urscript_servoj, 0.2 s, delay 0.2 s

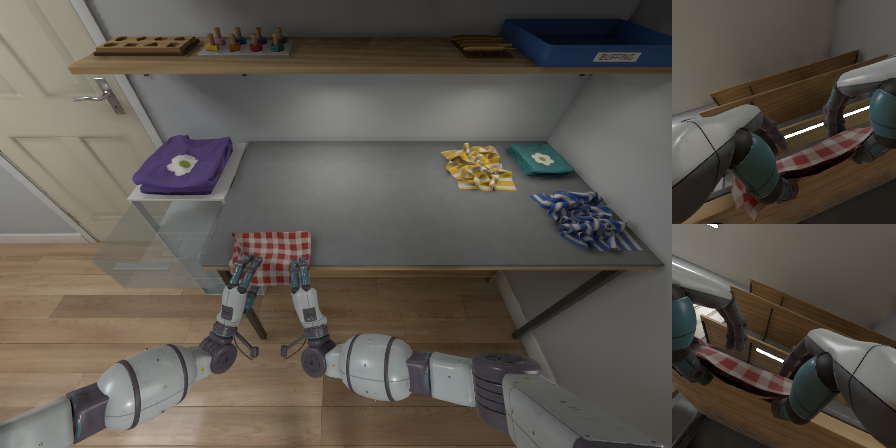R joints 44 18 -90 78 -100 -84 127, 588 113 796, 97 21 -7, 7 1 100, 38, tips 22 27 153, 30 85 154, 6 85 154. L joints 30 48 -67 84 -118 -76 161, 587 237 797, 94 -33 -7, -7 2 -100, 56, tips 21 -20 153, 29 -96 155, 5 -96 154. Torso joints 523. Base. Head 0 49. Camera 161 0 1494, 66 0 -75, 0 -100 0
servoj([0.7668, 0.3081, -1.5694, 1.3605, -1.7518, -1.4654, 2.2101]) # right
rq_move(174) # right
set_thumb([0.022, 0.027, 0.153]) # right
set_index([0.030, 0.085, 0.154]) # right
set_middle([0.006, 0.085, 0.154]) # right
servoj([0.5185, 0.8344, -1.1661, 1.4746, -2.0669, -1.3247, 2.8020]) # left
rq_move(135) # left
set_thumb([0.021, -0.020, 0.153]) # left
set_index([0.029, -0.096, 0.155]) # left
set_middle([0.005, -0.096, 0.154]) # left
set_torso([0.523])
set_base([0.000, 0.000, 0.0000])
set_head([-0.0007, 0.8514])

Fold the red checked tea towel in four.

servoj([0.7664, 0.3141, -1.5685, 1.3767, -1.7525, -1.4635, 2.2004]) # right
rq_move(168) # right
set_thumb([0.022, 0.026, 0.153]) # right
set_index([0.030, 0.089, 0.154]) # right
set_middle([0.006, 0.090, 0.154]) # right
servoj([0.5147, 0.8435, -1.1650, 1.4905, -2.0654, -1.3235, 2.7957]) # left
rq_move(134) # left
set_thumb([0.021, -0.019, 0.153]) # left
set_middle([0.005, -0.096, 0.155]) # left
set_base([0.000, 0.000, -0.0003])
set_head([-0.0030, 0.8515])
